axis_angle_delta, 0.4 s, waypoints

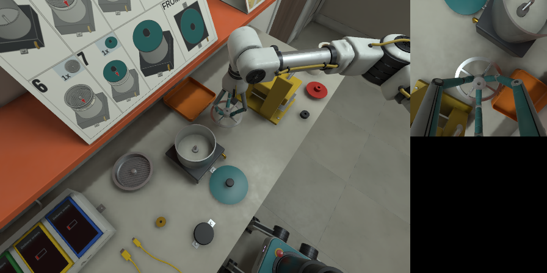R 638 -317 94, 0 0 -100, 100 -9 0, 27, tips 0 -19 199, 18 11 199, -17 10 199. Camera 508 110 725, 20 -40 -89, -84 -53 5

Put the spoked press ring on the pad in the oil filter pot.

position: 0.7 6.3 7.5; rotation: -0.16 0.15 0.98 0.9; gripper: 1.2; thumb: 0.0 1.2 -0.4; index: -1.7 -1.0 -0.6; middle: 1.8 -0.9 -0.6
